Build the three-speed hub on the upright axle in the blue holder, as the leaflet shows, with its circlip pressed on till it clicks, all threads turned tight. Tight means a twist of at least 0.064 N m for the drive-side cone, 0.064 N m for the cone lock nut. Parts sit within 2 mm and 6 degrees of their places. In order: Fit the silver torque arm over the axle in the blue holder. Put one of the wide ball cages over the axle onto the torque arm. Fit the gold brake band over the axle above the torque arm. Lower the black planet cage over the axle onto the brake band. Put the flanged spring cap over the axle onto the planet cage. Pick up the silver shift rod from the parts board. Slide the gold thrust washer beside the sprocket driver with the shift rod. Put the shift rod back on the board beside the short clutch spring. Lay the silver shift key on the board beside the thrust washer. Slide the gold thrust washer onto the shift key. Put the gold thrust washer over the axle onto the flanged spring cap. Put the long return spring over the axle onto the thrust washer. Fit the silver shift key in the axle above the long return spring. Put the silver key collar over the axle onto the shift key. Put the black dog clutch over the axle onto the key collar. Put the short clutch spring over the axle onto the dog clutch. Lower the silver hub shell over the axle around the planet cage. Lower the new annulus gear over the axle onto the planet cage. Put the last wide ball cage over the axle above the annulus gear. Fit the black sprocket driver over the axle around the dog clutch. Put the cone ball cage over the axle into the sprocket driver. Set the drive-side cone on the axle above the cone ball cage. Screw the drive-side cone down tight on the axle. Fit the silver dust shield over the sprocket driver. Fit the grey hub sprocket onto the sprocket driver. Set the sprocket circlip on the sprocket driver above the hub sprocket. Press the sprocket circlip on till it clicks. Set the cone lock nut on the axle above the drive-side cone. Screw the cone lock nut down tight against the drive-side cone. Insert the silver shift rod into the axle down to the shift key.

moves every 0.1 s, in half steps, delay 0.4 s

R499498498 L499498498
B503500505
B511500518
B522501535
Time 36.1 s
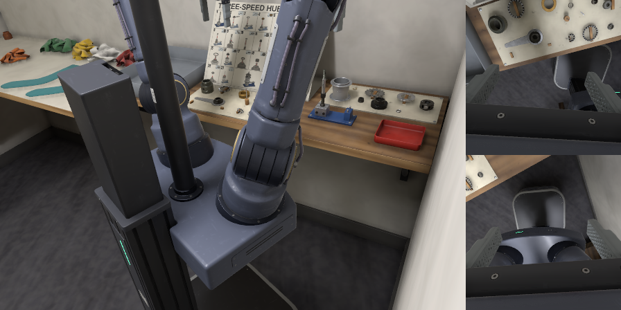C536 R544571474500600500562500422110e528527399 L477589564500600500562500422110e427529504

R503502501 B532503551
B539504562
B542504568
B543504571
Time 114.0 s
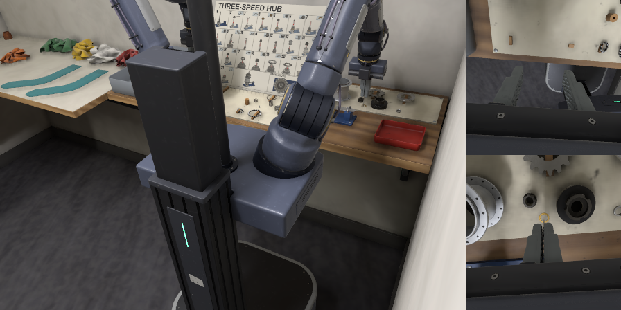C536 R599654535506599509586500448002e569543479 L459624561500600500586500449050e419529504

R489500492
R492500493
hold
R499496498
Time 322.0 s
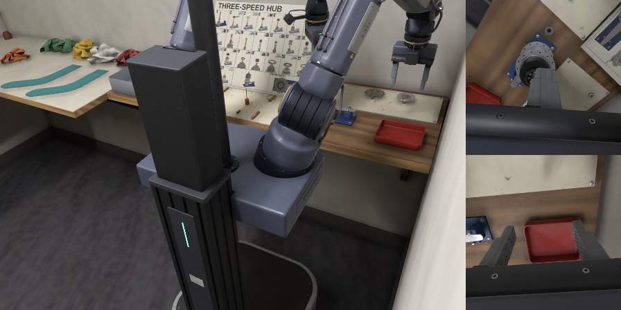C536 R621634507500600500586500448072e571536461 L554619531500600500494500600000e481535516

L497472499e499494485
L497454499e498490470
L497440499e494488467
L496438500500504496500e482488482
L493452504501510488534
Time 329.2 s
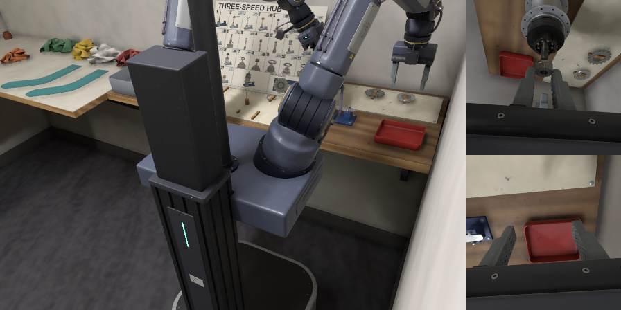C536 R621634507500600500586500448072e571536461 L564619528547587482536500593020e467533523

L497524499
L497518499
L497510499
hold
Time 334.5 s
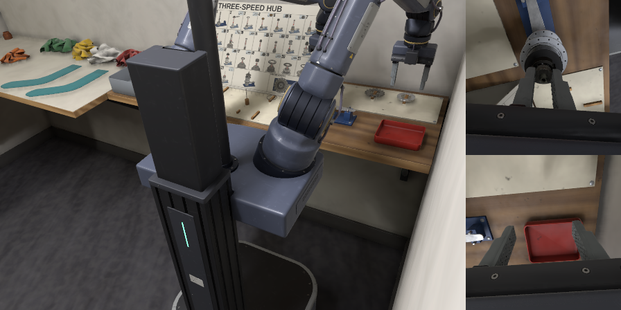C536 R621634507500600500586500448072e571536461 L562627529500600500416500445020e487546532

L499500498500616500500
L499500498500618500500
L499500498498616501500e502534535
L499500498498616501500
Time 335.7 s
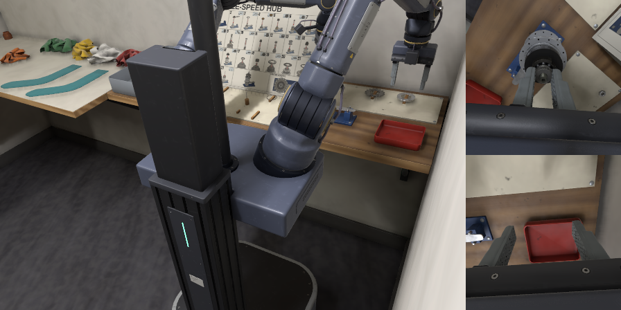C536 R621634507500600500586500448072e571536461 L562627528500600500497500600020e487559547

hold
hold
L497498499500496500500
L497498499500482500500
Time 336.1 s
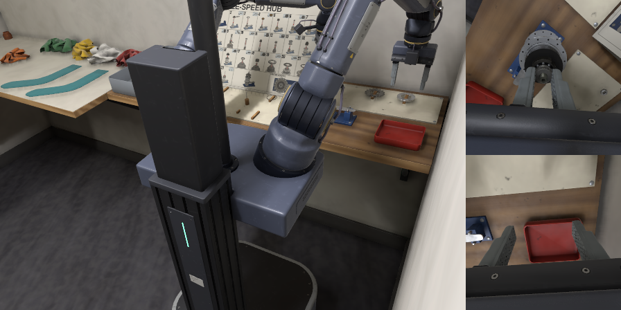C536 R621634507500600500586500448072e571536461 L562627528500600500498500600020e486559548

L497498499500460500500
L497498499500428500500
L497498499500402500500
L497498499500386500500
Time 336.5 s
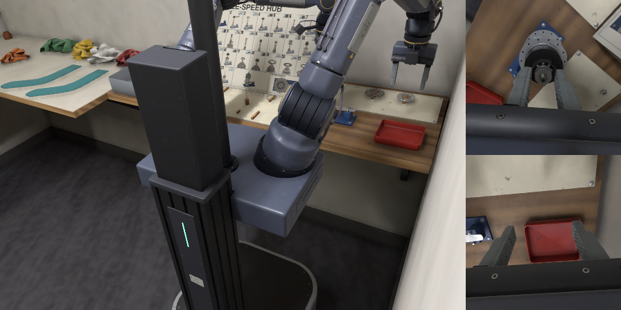C536 R621634507500600500586500448072e571536461 L562627528500600500495500600029e486559548

L497498499500384500500
L497498499500382500500
L497498499502384499500
L497498499500386500500e501484479
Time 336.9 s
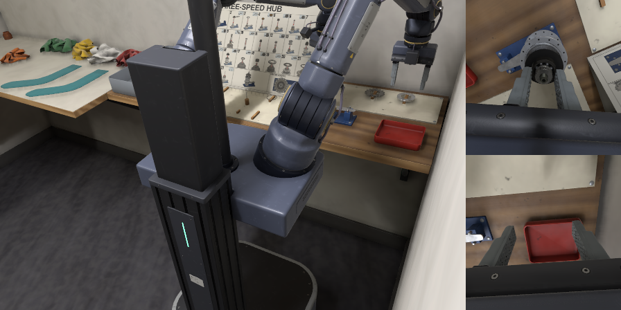C536 R621634507500600500586500448072e571536461 L562627528500600500445500583029e486556545

L497498499499384498500
L497498499500384500500
L497498499500382500500
L497498499500384500500
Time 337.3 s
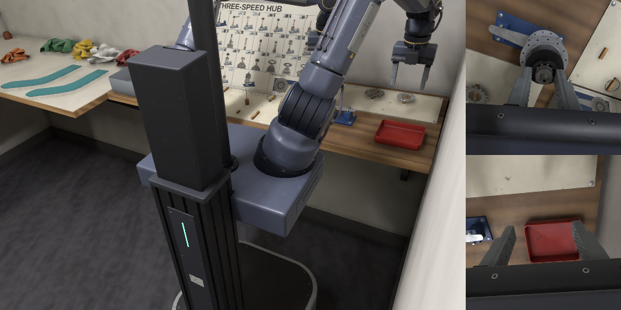C536 R621634507500600500586500448072e571536461 L562627528500600500401500515029e486551540

L496500500500384500500
L497500499500382500500
L497498499500384500500
L497496499500384500500
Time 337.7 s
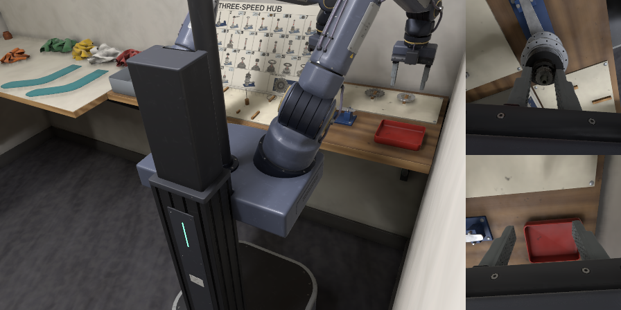C536 R621634507500600500586500448072e571536461 L562627529500600500421500438029e486548535

L497498499500384500500
L497500499500384500500
L497500499502382499500
L497498499502382499500
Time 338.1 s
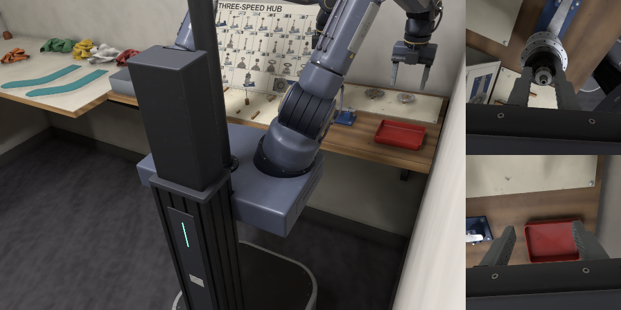C536 R621634507500600500586500448072e571536461 L562627528500600500492500400029e487544528

L497498499500386500500e505494475
L497498499499384498500
L497498499499384498500
L497498499500380500500
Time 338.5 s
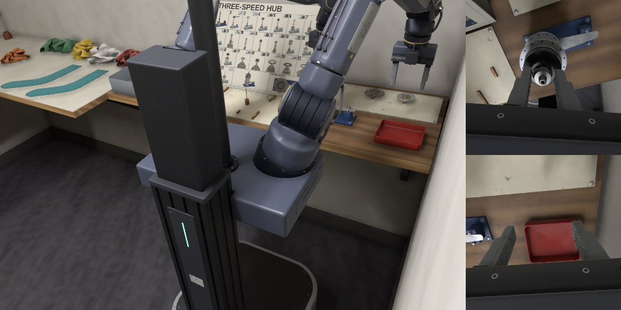C536 R621634507500600500586500448072e571536461 L562627528500600500568500427029e488542522

L497498499500382500500
L497500499500384500500
L497500499500384500500
L497500499500384500500
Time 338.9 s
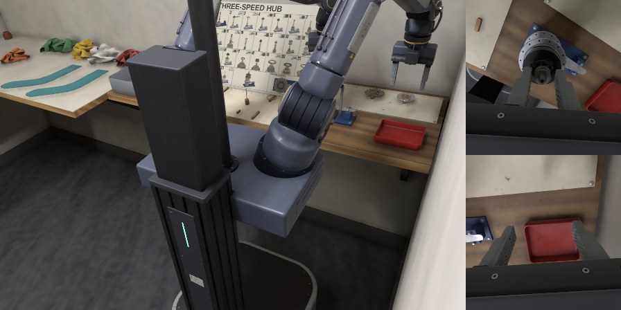C536 R621634507500600500586500448072e571536461 L562627528500600500599500511029e490540514

L497498499502384499500
L496498500502386499500
L497498499500388500500
L497498499500412500500
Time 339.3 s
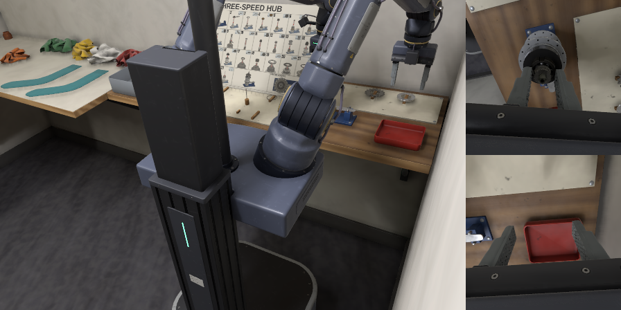C536 R621634507500600500586500448072e571536461 L562627528500600500567500574029e492539509

L497498499500440500471e513506469
L496498500502468499500
hold
hold
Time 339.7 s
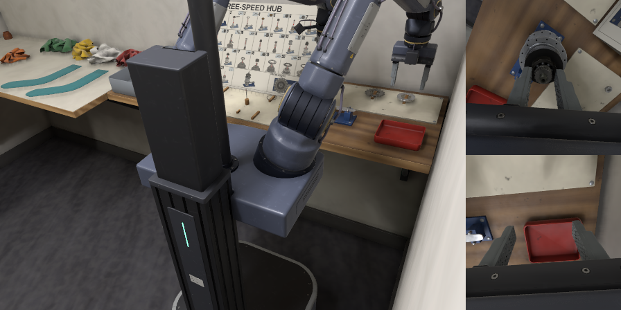C536 R621634507500600500586500448072e571536461 L562627528500600500495500600029e494540501

hold
hold
L497498499500504500500
L497498499500518500500
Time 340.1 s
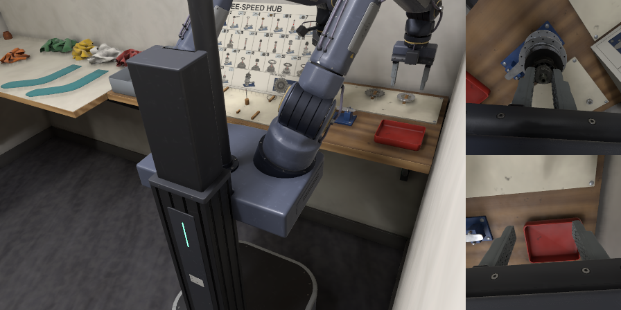C536 R621634507500600500586500448072e571536461 L562627529500600501475499597021e496540497

L497500499500540500500
L497500499500572500500
L497500499500598500500
L497500499500612500500
L497500499500616500500
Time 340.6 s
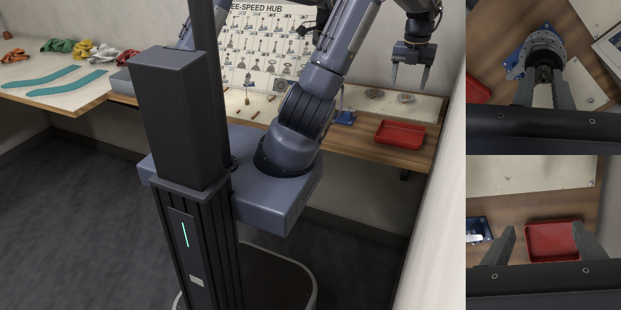C536 R621634507500600500586500448072e571536461 L562627528500600501480499598020e495540497

L497500499498616501500
L498500501498616501500
L498500501500616500500
L498500501500618500500
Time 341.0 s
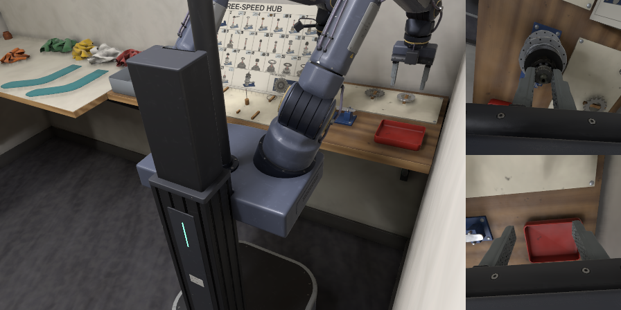C536 R621634507500600500586500448072e571536461 L562627528500600501540499591020e493539503

L498500501500616500500
L498500501500616500500
L500500500500616500500
L500500500500616500500
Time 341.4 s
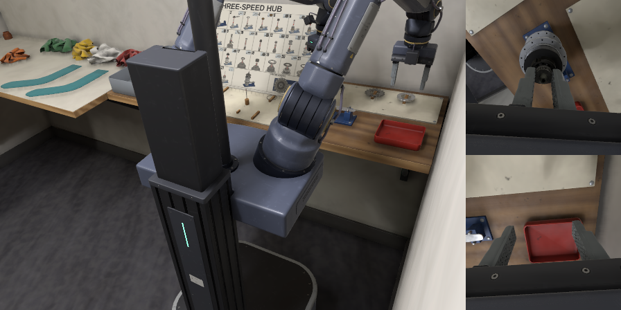C536 R621634507500600500586500448072e571536461 L562627528500600500595500532020e491539510

L500500500500618500500
L500500500500618500500
L500500500500618500500
L500500500500618500500
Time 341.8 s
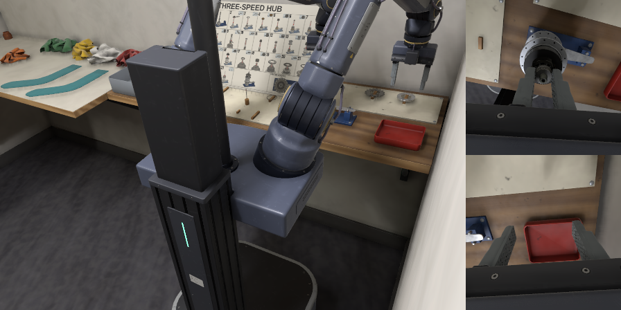C536 R621634507500600500586500448072e571536461 L562627528500600500588500453020e489540517

L502500499500614500500
L502500499500616500500
L502500499499618498500
L502500499499616498500
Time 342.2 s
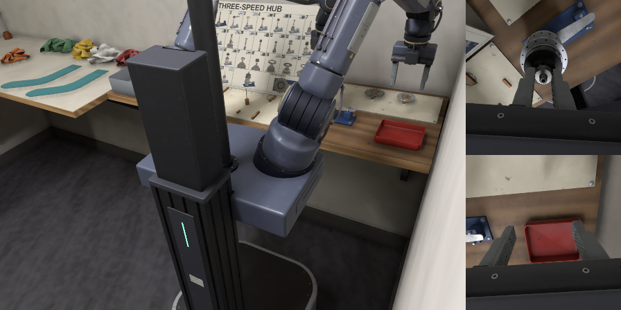C536 R621634507500600500586500448072e571536461 L562627528500600500524500403020e488542524

L502500499499616498500
L501500497500618500500
L501500497500616500500
L501500497500618500500
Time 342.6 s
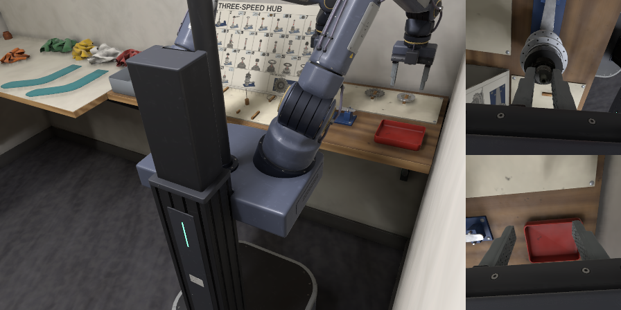C536 R621634507500600500586500448072e571536461 L562627529499600500445500417020e487545530

L499500498497616499500
L499500498498616501500
L499500498500616500500
L499500498500616500500
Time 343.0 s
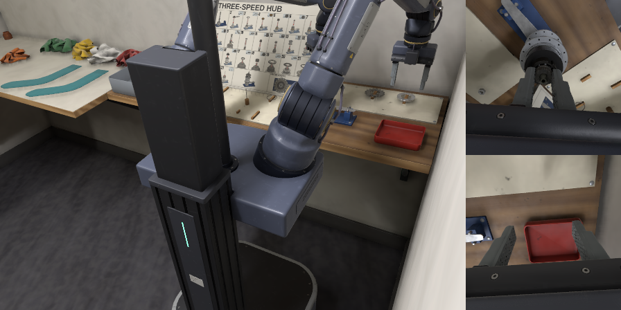C536 R621634508500600500586500448072e571536461 L562627529500600501401500484020e486548536

L499500498500616500500
L499500498500608500500e502528526
L499500498500588500500
L499500498500562500500
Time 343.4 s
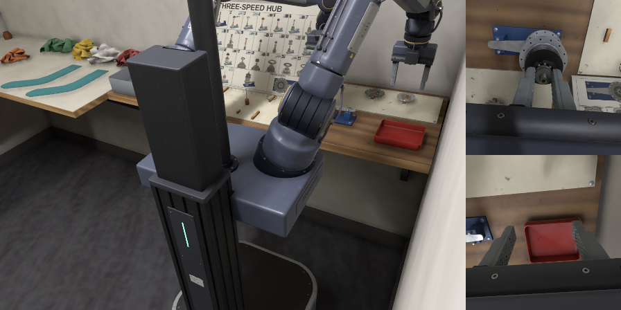C536 R621634507500600500586500448072e571536461 L562627529500600500428500569020e486554542

L497500499500532500500
hold
hold
L497500499500500500510
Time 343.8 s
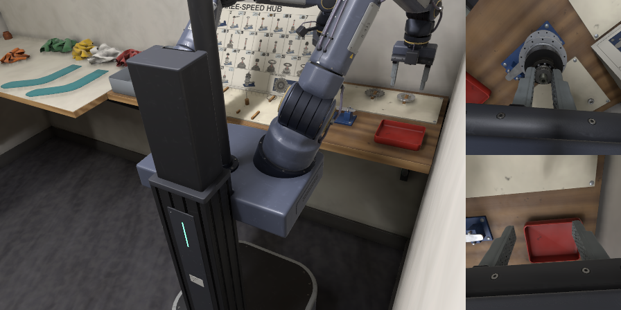C536 R621634507500600500586500448072e571536461 L562627528500600500488500599020e487558546

L497500499499500498508
hold
hold
L497498499500496500500
L497498499500480500500
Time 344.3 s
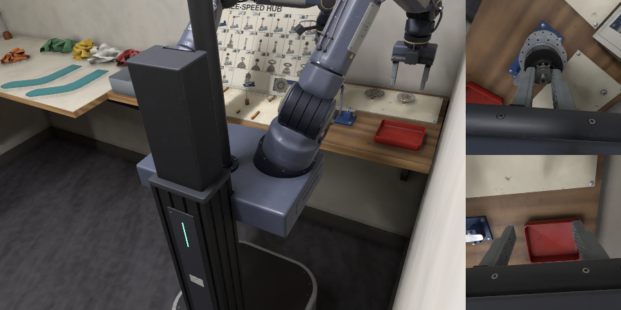C536 R621634507500600500586500448072e571536461 L562627528500600500497500600020e486558546

L497498499500460500500
L499498498500430500500
L497498499500402500500
L497498499500388500500
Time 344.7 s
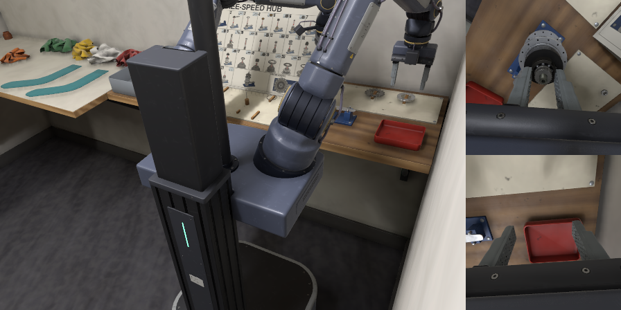C536 R621634507500600500586500448072e571536461 L562627528500600500497500600028e486558546

L497498499500384500500
L497498499500386500500
L497498499500384500500
L497498499502382499500
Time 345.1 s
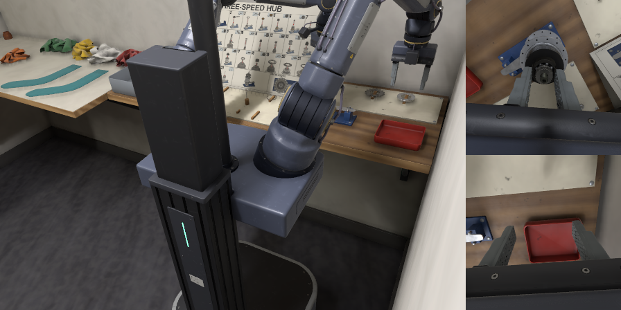C536 R621634507500600500586500448072e571536461 L562627528500600500453500588028e486555544

L497498499502384499500
L497498499500384500500e501486479
L497498499499384498500
L497500499499382498500
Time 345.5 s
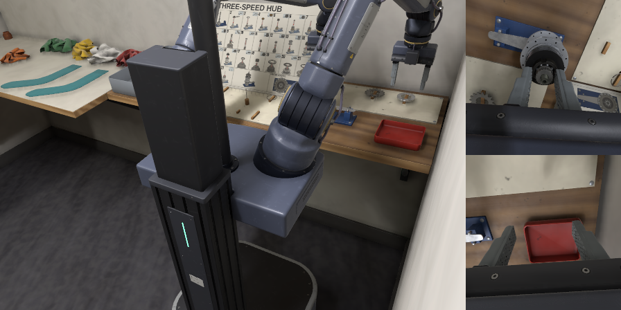C536 R621634507500600500586500448072e571536461 L562627528500600500403500525028e486550538

L497500499500384500500
L497498499500384500500
L497498499500382500500
L496498500500382500500
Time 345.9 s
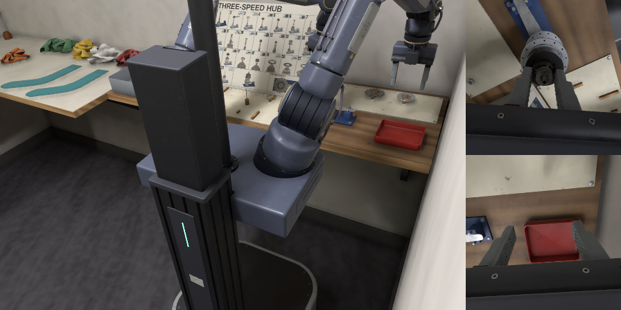C536 R621634507500600500586500448072e571536461 L562627528500600500422500438028e487546532

L496498500500384500500
L497498499500382500500
L497498499500382500500
L497498499500384500500
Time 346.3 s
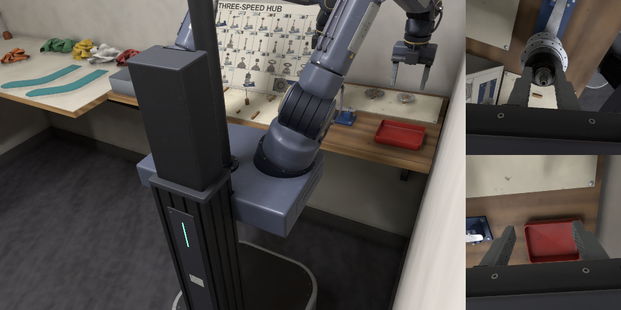C536 R621634507500600500586500448072e571536461 L562627528500600500482500402028e488544527

L497498499501382497500
L497500499501382497500
L497500499500382500500
L497498499500384500500
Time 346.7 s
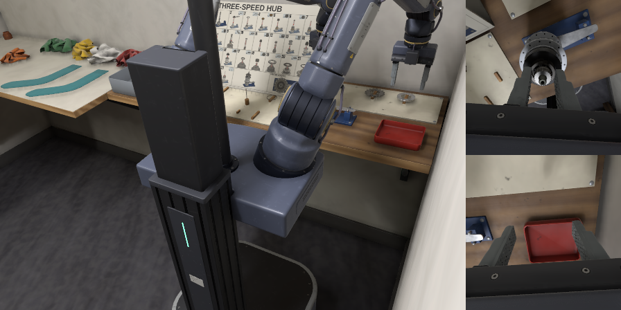C536 R621634507500600500586500448072e571536461 L562627528500600500567500426028e489541519

L497498499500382500500
L497498499500382500500
L497500499500382500500
L497498499500384500500
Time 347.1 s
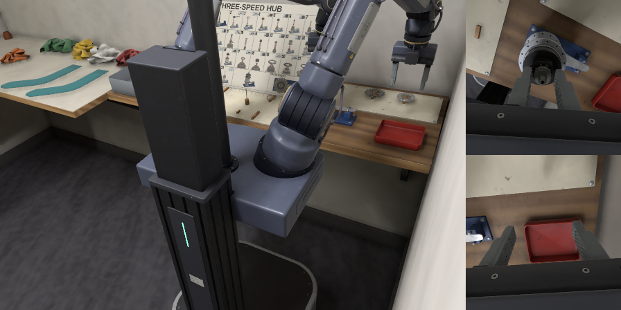C536 R621634507500600500586500448072e571536461 L562627528500600500599500490028e490540513

L496498500502384499500
L497498499502386499500
L497500499501392497500
L497500499499412498500
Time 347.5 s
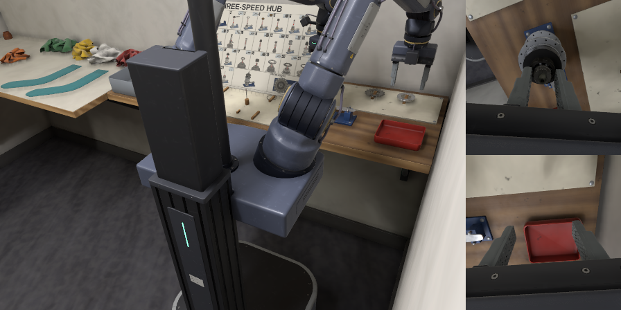C536 R621634507500600500586500448072e571536461 L562627528500600500567500574028e493540504

L496498500500440500472
L497498499500468500500
hold
hold
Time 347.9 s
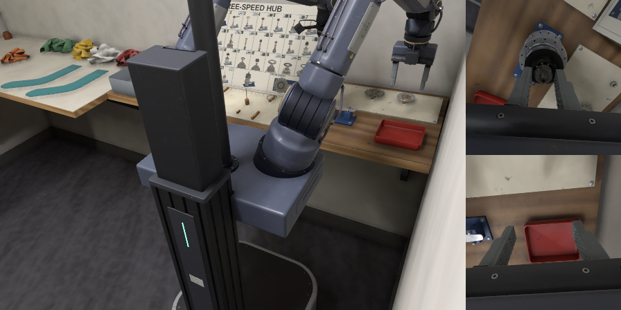C536 R621634507500600500586500448072e571536461 L562627528500600500503500600028e495540498

hold
hold
L497498499500504500500
L497498499500520500500
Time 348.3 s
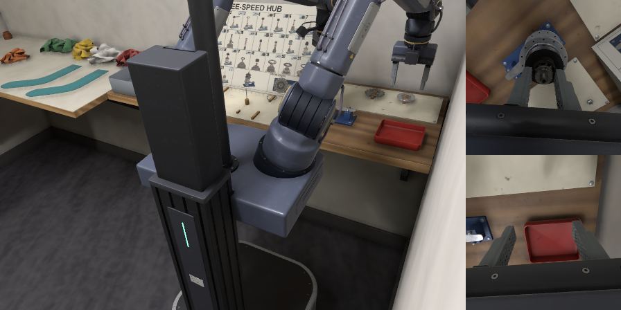C536 R621634507500600500586500448072e571536461 L562627528500600500475500597028e496540496

L497498499500540500500
L497498499500572500500
L497498499500596500500
L497498499500612500500
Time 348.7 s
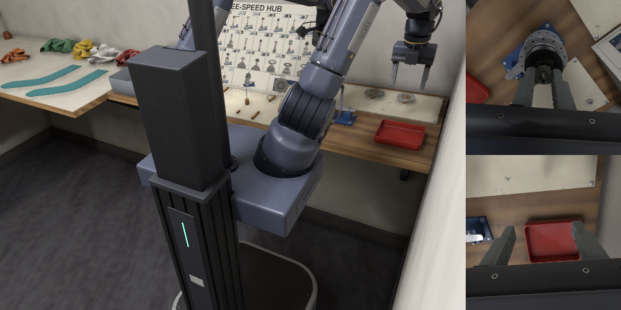C536 R621634507500600500586500448072e571536461 L562627529500600500476500597020e496540496

L497498499500618500500
L497498499500616500500
L498498501500616500500
L498498501500618500500
